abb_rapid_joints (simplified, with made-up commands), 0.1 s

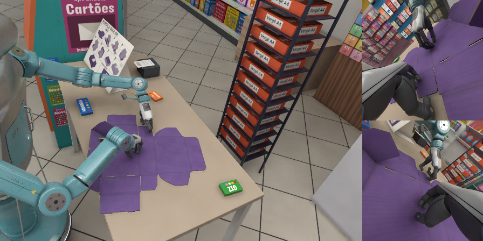R joints 59 11 -45 87 45 -74 -8, 573 3 16, 2 2 -100, 57 82 3, 19, tips 13 34 122, 22 67 125, 4 68 125. L joints 67 27 -41 60 82 -71 -56, 638 183 -1, 3 -8 -100, -36 93 -9, 29, tips 16 -16 107, 16 -77 108, 6 -44 74. Torso joints 202. Base. Camera 567 -792 897, 19 74 -64, 98 -13 13
T_ROB_R: MoveAbsJ [58.6,11.0,-44.8,86.8,45.2,-73.8,-7.7], v10, fine, tool0;
T_ROB_R: g_MoveTo 18.6;
T_ROB_R: Set_thumb [13.4,33.9,122.2];
T_ROB_R: Set_index [21.5,66.7,124.6];
T_ROB_R: Set_middle [4.3,68.3,124.7];
T_ROB_L: MoveAbsJ [66.7,27.1,-41.5,60.1,82.0,-70.8,-56.4], v10, fine, tool0;
T_ROB_L: g_MoveTo 29.3;
T_ROB_L: Set_thumb [15.9,-16.1,106.8];
T_ROB_L: Set_index [16.0,-77.3,107.8];
T_ROB_L: Set_middle [6.4,-43.7,74.3];
Set_torso [201.8];
Set_base [0.0,0.0,0.0];

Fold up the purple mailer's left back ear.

T_ROB_R: MoveAbsJ [57.9,10.9,-45.5,85.5,44.8,-73.6,-8.2], v150, fine, tool0;
T_ROB_R: g_MoveTo 39.4;
T_ROB_R: Set_thumb [17.4,15.9,125.2];
T_ROB_R: Set_index [21.5,71.7,125.6];
T_ROB_R: Set_middle [3.4,70.8,125.6];
T_ROB_L: MoveAbsJ [66.8,26.3,-41.7,59.7,81.7,-70.5,-56.2], v40, fine, tool0;
T_ROB_L: g_MoveTo 29.6;
T_ROB_L: Set_thumb [15.4,-15.8,106.8];
T_ROB_L: Set_index [15.9,-77.4,107.9];
T_ROB_L: Set_middle [6.5,-43.7,74.1];
Set_torso [200.8];
Set_base [0.1,-0.1,0.0];
